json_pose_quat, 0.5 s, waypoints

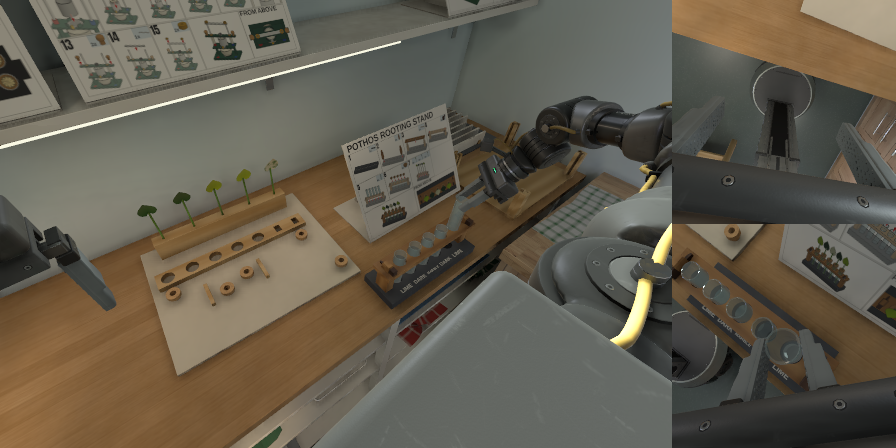R 365 -687 1073, 42 41 -81, 71 -70 1, 31. L 379 76 1349, 0 0 -100, 0 -100 0, 110. Base. Head -40 46. Camera 111 -52 1616, 53 -45 -72, -64 -77 0
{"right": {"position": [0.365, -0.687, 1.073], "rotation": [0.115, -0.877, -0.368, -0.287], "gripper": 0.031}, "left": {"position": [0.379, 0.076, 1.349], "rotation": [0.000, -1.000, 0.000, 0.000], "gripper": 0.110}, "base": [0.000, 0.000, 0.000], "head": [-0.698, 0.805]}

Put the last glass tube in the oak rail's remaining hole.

{"right": {"position": [0.365, -0.687, 1.019], "rotation": [0.114, -0.877, -0.368, -0.287], "gripper": 0.022}, "left": {"position": [0.380, 0.075, 1.349]}}
